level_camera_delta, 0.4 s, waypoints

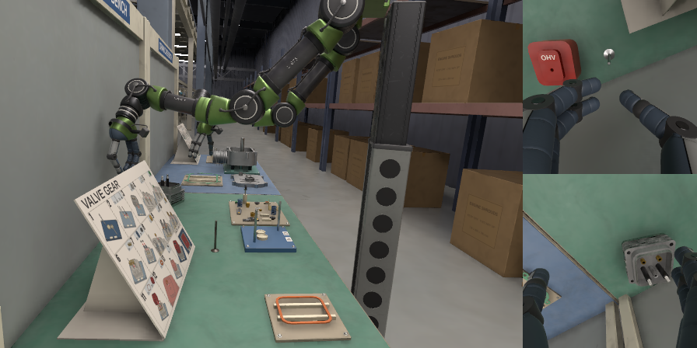R -246 220 1498, -11 99 0, -40 -4 -92, 126, tips 0 -75 146, 12 74 147, -12 74 147. L -407 211 1034, 0 100 0, -37 0 -93, 20, tips 0 19 146, 12 -18 147, -12 -18 147. Base. Camera 437, 1 19 98, 100 -6 0

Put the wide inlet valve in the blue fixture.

R500597501t500500500i500500500m500500500 L500601501500500500501t500500500i500500500m500500500
